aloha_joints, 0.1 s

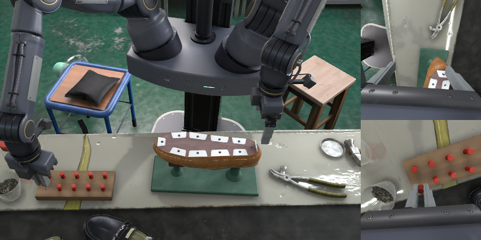R joints 17 58 6 68 -31 53 5, 585 -322 63, 0 0 -100, 0 100 0, 11. L joints 2 16 1 127 -32 41 -55, 342 232 182, 0 0 -100, 98 19 0, 110. Torso joints 477. Base. Camera 1009 159 886, -66 -15 -74, -23 97 0
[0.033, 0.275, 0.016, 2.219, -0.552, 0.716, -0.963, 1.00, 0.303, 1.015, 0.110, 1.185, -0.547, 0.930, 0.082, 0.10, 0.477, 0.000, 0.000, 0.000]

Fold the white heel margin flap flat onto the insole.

[0.009, 0.320, 0.007, 2.231, -0.584, 0.675, -0.907, 1.00, 0.259, 0.913, 0.116, 1.247, -0.529, 0.985, 0.108, 0.00, 0.477, 0.000, 0.000, 0.000]
